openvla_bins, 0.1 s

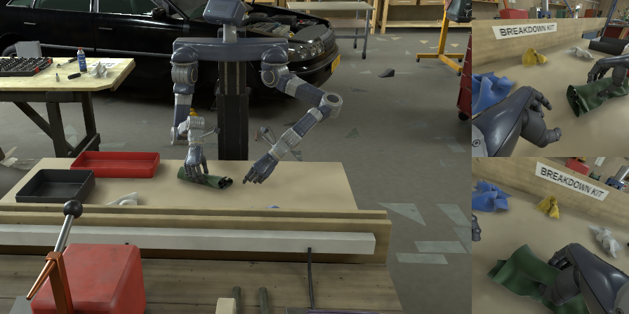R -134 90 1921, 29 90 32, -32 40 -86, 25, tips 18 20 124, 21 59 124, 4 60 124, -12 61 121, -28 59 109. L 50 87 1885, -51 61 61, 48 -38 79, 25, tips 15 -19 124, 15 -75 125, 6 -44 74, -10 -40 66, -21 -39 59. Base. Camera 1744, -1 -90 -43

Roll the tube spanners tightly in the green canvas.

128 128 128 128 128 128 21 128 129 128 128 127 128 128 128 128 128 128 128 128 127 128 128 128 128 128 128 128 66 128 128 128 128 128 128 128 128 128 128 128 128 128 128 128 128 128 128
